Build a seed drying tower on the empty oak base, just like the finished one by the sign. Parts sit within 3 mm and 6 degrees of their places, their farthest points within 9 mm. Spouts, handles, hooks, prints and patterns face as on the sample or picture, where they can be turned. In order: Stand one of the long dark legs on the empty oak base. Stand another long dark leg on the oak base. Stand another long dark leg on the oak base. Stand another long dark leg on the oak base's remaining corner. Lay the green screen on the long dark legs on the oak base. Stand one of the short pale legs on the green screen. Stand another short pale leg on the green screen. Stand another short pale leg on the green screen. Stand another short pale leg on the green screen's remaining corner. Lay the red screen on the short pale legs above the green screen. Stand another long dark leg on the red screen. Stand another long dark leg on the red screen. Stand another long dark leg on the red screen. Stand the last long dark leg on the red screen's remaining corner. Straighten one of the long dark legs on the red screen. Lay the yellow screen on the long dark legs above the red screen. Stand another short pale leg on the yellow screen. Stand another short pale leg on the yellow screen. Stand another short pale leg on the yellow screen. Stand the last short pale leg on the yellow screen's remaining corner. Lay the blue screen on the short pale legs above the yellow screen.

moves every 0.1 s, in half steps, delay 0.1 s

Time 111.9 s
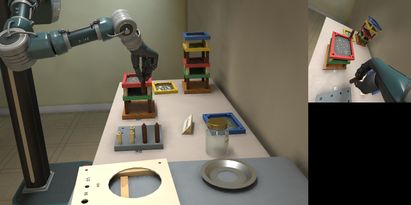C519 R482566519500600500550500587006t515535624i523557626m506555625r490541557l479541552e396531473

R460474610500478500500
R458474611501480502500t501516494r499502499l500501499e526520521
R460474610501480502500t501517494m500492496e533526528
R460474613500478500500t500514495i498490496m500493496
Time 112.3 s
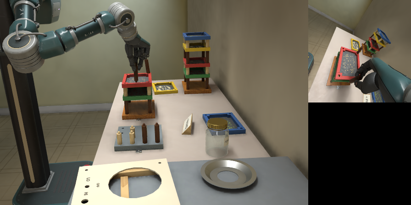C519 R475561541500600499537501593006t515535624i524557626m506556625r490543556l478542551e402535477

R460474613500478500500
R460474610502480499500
R460480610503480501500t501516495
R461490605501480502500e549536559
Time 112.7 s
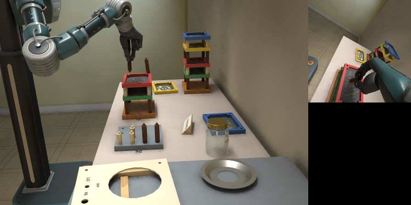C519 R467556563500600500523500597007t515534624i524557625m507556625r490543556l478542551e412540485

R470508582501484502500
R479524552500490500500
R489522524t502518494i498490496m499492496
Rt501516494
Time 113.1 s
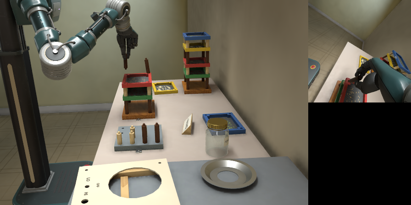C519 R462559575500600499515501599007t515535624i524557625m506556625r490543556l478542551e416545493

hold
Rt502516494
hold
hold
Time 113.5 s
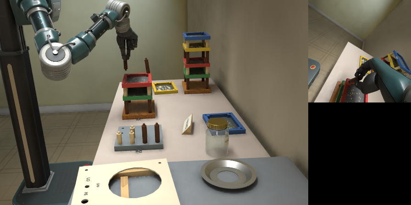C519 R462559575500600500515500599006t514535624i525556625m506556625r490543556l478542551e416546493

R501506504
R502512506
R502516506
R499514503
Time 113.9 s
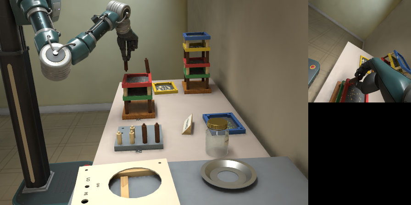C519 R463561575500600500515500599006t514535624i525556625m506556625r490543556l478542551e416546493

R498514501
R498514501
R498516501
R497516502
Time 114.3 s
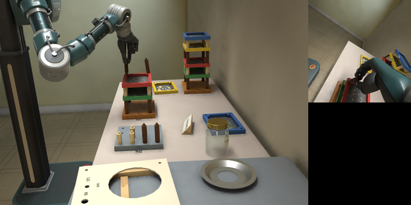C519 R463564575500600500515500599006t514535624i525556625m506556625r490543556l478542551e414547493

R496518501
R497518499
R497514499t503519493i497489496
Rt504522492i497488495m500491496
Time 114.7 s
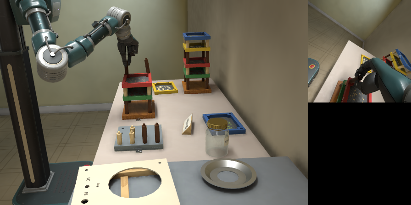C519 R463566575501600500515500599006t514534624i524556625m506555624r490543556l478542551e413547493

Rt504524491i497487495m500490495
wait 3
R496508501
R496504501t503518494i497490496m499492497
R497502502t501506498i499497499m500497499
R497502502t500499500i500501500m500500499
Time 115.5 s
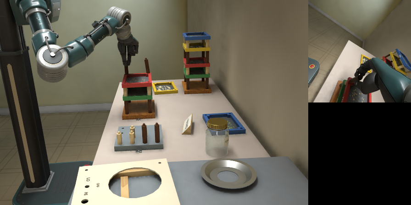C519 R463566575501600500515500599006t515534624i526556625m507555625r490543556l478542551e413547493

R497502502t500499500i500501500m500501500
R497500502t500498500i500502500m500502500
R497498502t500498500i500502500m500503500
R497490502t500495500i500507500m500508500r500499501l500499501
